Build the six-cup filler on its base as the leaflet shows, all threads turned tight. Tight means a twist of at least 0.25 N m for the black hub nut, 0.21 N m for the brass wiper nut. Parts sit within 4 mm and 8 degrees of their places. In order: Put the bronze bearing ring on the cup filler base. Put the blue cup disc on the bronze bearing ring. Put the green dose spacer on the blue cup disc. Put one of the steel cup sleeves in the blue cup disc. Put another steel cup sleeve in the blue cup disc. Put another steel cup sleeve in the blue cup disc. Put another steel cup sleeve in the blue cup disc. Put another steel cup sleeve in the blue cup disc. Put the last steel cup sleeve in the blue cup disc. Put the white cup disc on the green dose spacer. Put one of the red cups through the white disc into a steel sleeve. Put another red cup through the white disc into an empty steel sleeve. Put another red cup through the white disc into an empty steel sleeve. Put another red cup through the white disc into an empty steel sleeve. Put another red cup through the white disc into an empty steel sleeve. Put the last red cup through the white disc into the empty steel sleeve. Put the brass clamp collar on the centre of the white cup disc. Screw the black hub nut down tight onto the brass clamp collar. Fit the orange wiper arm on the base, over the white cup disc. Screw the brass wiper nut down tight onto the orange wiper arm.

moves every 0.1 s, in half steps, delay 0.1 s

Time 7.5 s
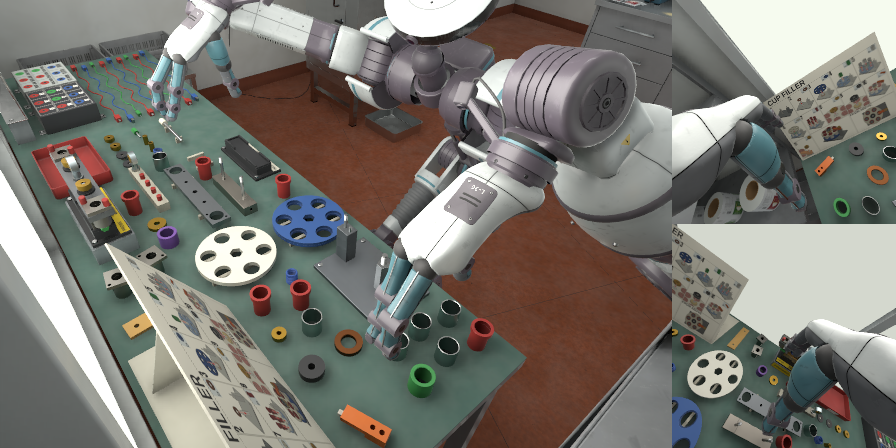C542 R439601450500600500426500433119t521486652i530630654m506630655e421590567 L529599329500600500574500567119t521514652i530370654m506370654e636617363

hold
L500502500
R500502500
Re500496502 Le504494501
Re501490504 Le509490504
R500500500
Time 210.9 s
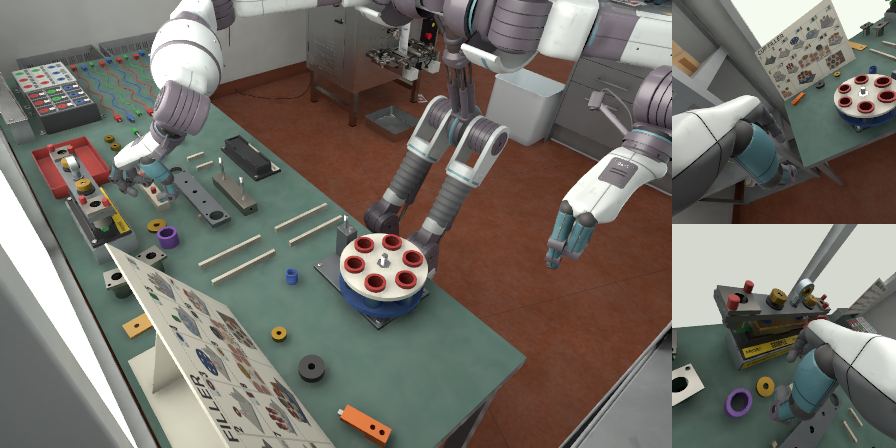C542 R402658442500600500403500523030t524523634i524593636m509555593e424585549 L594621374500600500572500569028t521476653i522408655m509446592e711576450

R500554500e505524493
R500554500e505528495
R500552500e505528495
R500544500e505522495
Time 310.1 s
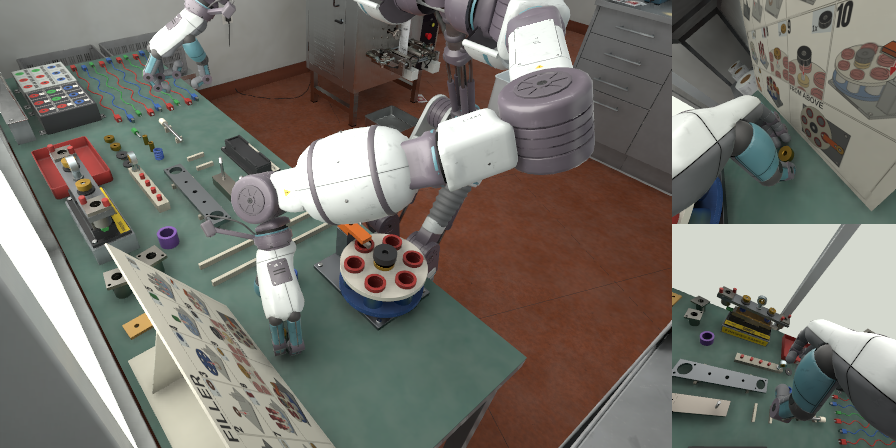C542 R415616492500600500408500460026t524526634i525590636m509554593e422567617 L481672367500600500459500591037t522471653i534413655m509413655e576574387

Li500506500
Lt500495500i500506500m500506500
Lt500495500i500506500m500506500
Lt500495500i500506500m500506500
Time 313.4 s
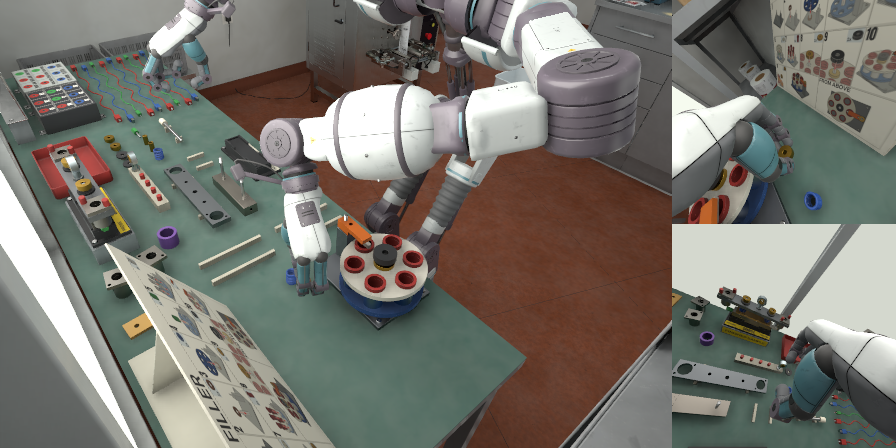C542 R415616492500600500408500460026t524526634i525590636m509554593e422567617 L492655388499600499460501591018t522463653i534424655m509425654e586565385

L544450581e516478501
L543448579e515472501
L543448579e505452505
L542462575e497452507
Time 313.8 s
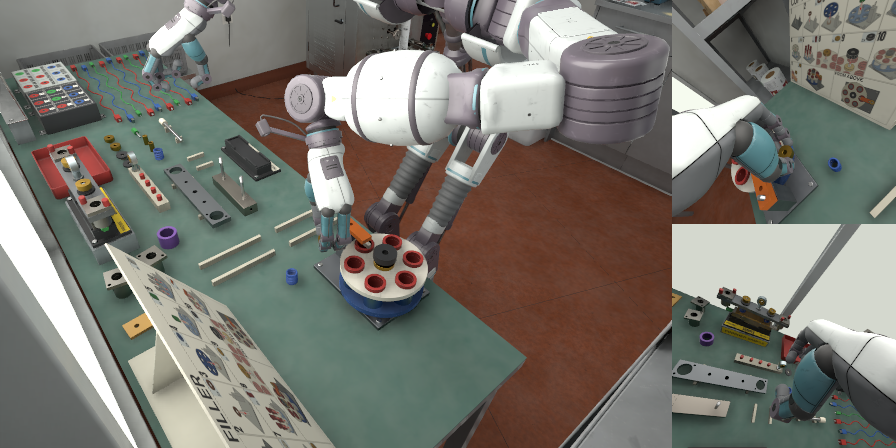C542 R415616492500600500408500460026t524526634i525590636m509554593e422567617 L502644405499600499460501591018t522463653i534424655m509425654e591560385

L532462565e494442509
L525482548e490452508
L514500526e489478506
L504508511
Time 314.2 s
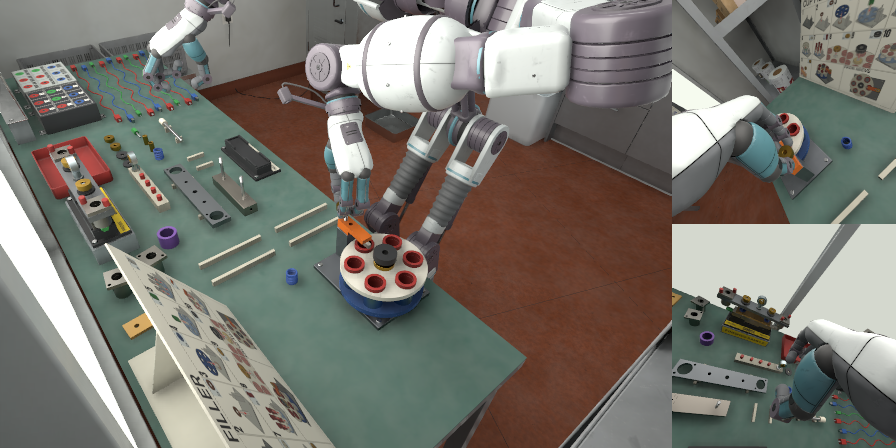C542 R415616492500600500408500460026t524526634i525590636m509554593e422568617 L510637419499600499460501591018t522463653i534424655m509425654e590549387

L500508502
L500508500
L500502500502500500500
hold
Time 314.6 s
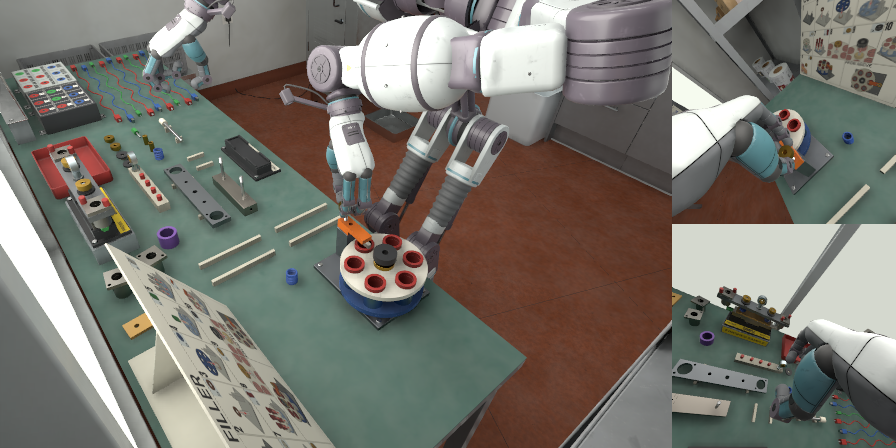C542 R415617492500600500408500460026t524526634i525590636m509554593e422568617 L510639420500600500459500591018t522463653i534424655m509425654e589549387

Lm499506498
hold
L502502500497500505500
L505506503490500512500
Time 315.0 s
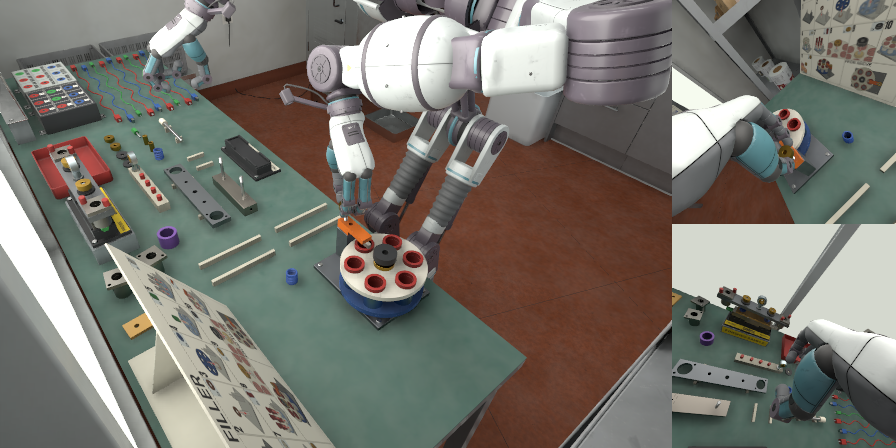C542 R415616492500600500408500460026t524526634i525590636m509554593e422567617 L511639420500600500459500591018t522463653i534424655m509425654e589550387

L507508505485500517500
L508508507484500520500
L505506505487500515500
L502506502
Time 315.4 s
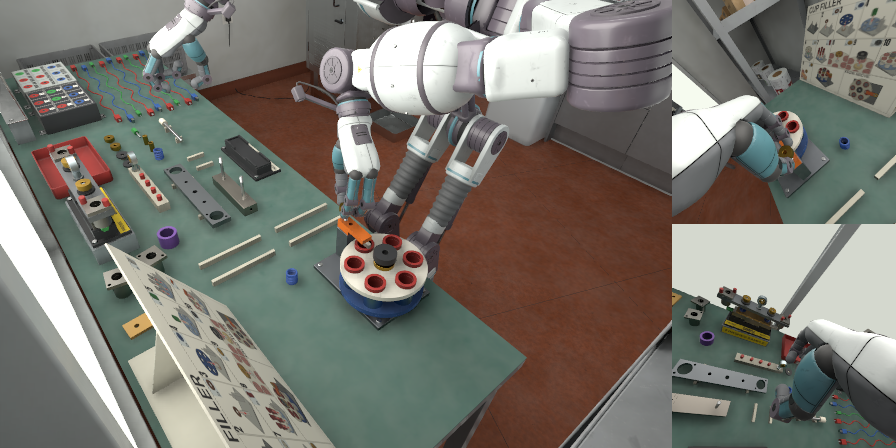C542 R415616492500600500408500460026t524526634i525590636m509554593e422568617 L511640421488599491459504591018t522463653i534424655m509426654e590551386

L500506500
L500508500
L500510500
L500510500e500498498
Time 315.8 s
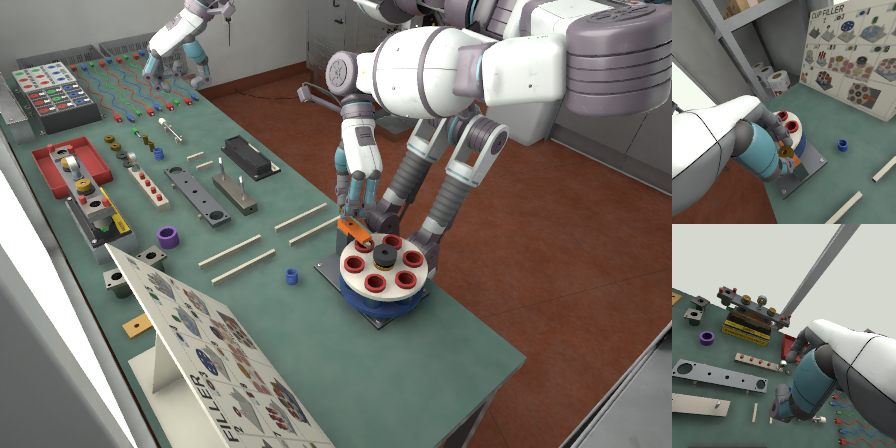C542 R415616492500600500408500460026t524526634i525590636m509554593e422567617 L511642421486598488459505591018t522463653i534424655m509426654e590553386

L500508500
hold
hold
L500500500500500502500
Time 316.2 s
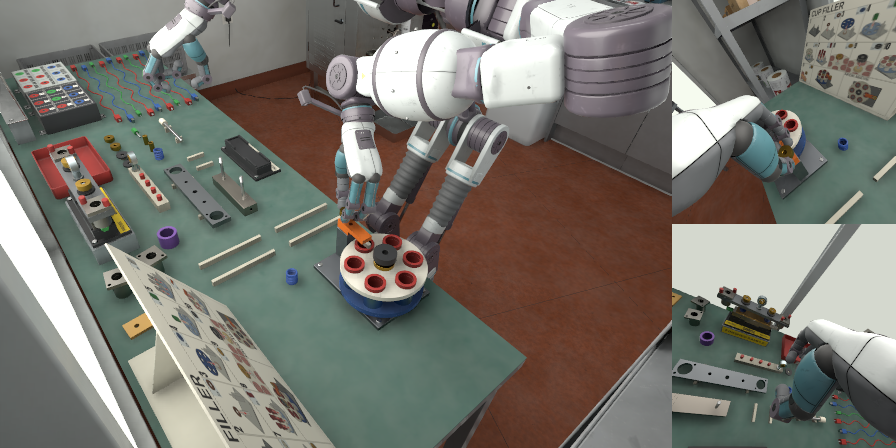C542 R415616492500600500408500460026t524526634i525590636m509554593e422567617 L511643421486598488459505591018t522463653i534424655m509426654e589553386

Lt501485496i498510496m500505498
hold
L498500500502502498500
L496500499506508491500
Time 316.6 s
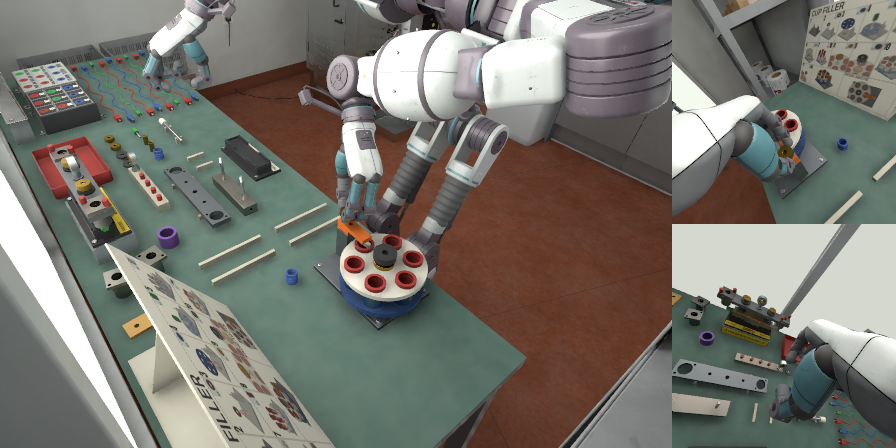C542 R415616492500600500408500460026t524526634i525590636m509554593e422567617 L512643421485598489459504591018t521463653i534425655m509425654e590553386

L495502497510518488500t502486496i498509497
L495502497509526486500t502487497
L498502498507538486500e521488502
L496502499507552486500m500505498
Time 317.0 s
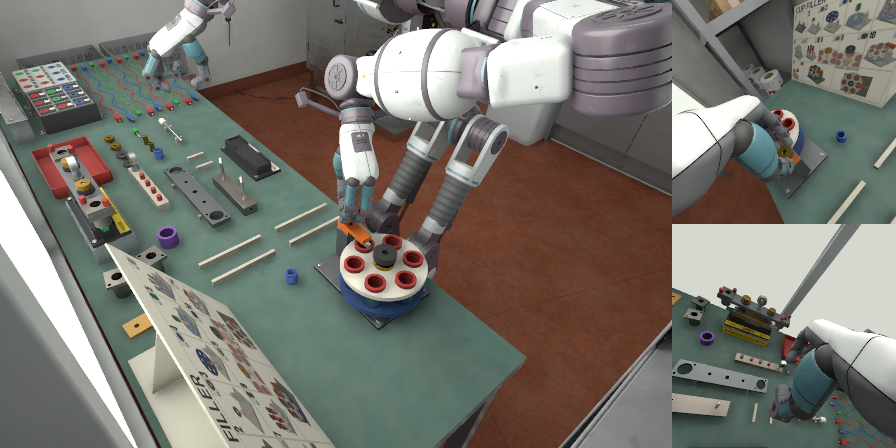C542 R415616492500600500408500460026t524526634i525590636m509554593e422567617 L511644420493600495471502596018t521463653i534424655m509425654e592552386

L498500500506570489500e565492498
L500500500501590496500
L500500502500580500500e602508499
L502500502500542502500
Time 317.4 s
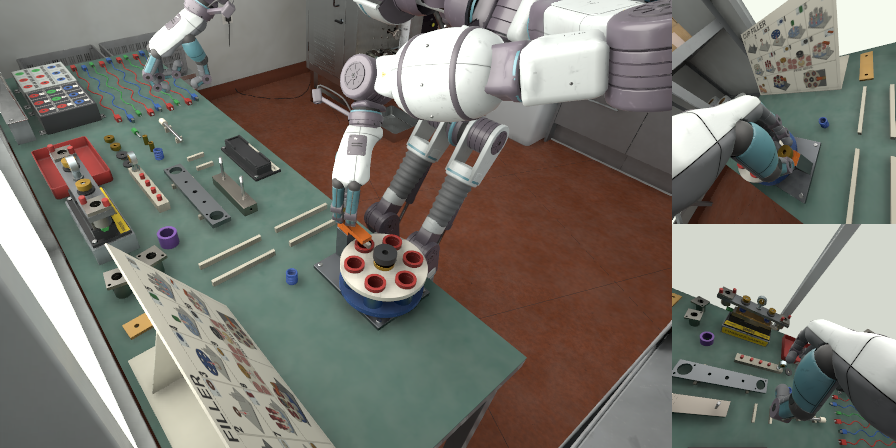C542 R415616492500600500408500460026t524526634i525590636m509554593e422567617 L511644420501600500521500598018t521463653i534424655m509425655e606551386

hold
hold
hold
L500502502500506502500
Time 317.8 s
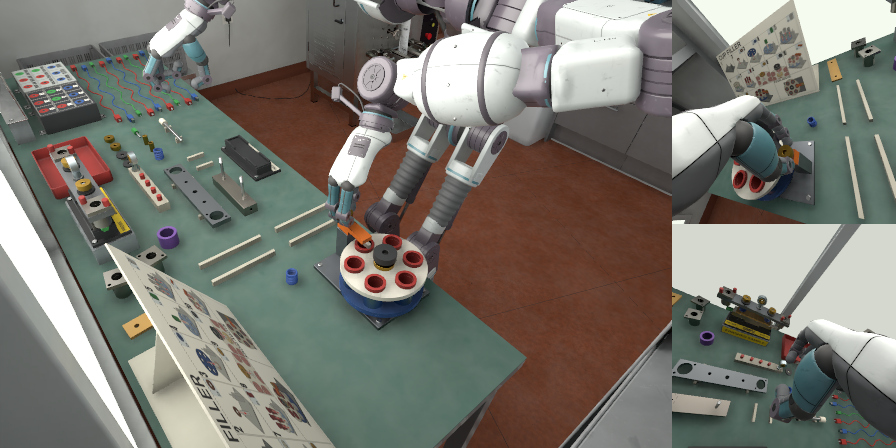C542 R415617492500600500408500460026t524526634i525590636m509554593e422567617 L511644420501600500539500592018t522463653i534424655m509425655e613551386

L500502502500512502500e520520498
L500502502500520500500e536530496
L500504502500530500500
L500504502502546500500
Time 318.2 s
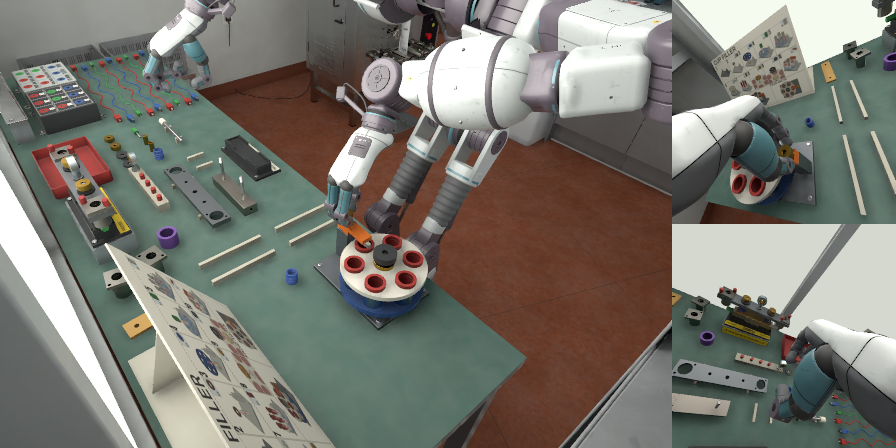C542 R415616492500600500408500460026t524526634i525590636m509554593e422568617 L511644420500600499547500588018t522463653i534424655m509425655e617555386

L502504502502560500500e586532512
L502504502502570502500
L502504500502576502500
L502504500500566502500
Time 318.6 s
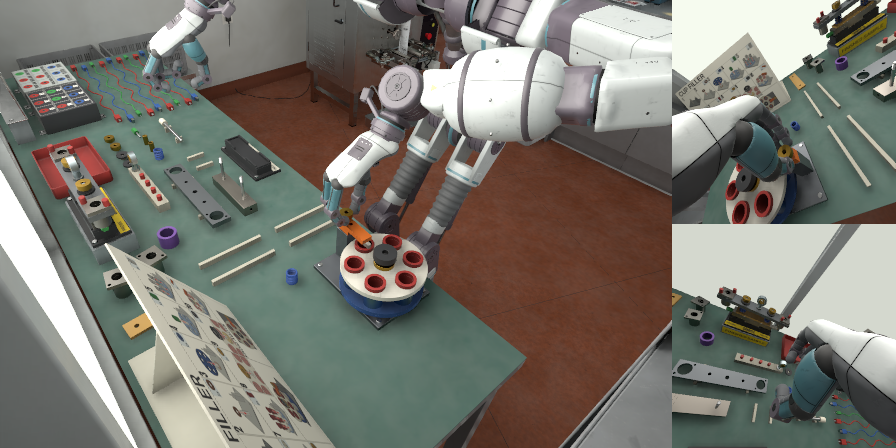C542 R415616492500600500408500460026t524526634i525590636m509554593e422568617 L511644420501600500579500561018t521463653i534424655m509425655e633560388

L502504500500536502500
L502504502502512502500
hold
hold
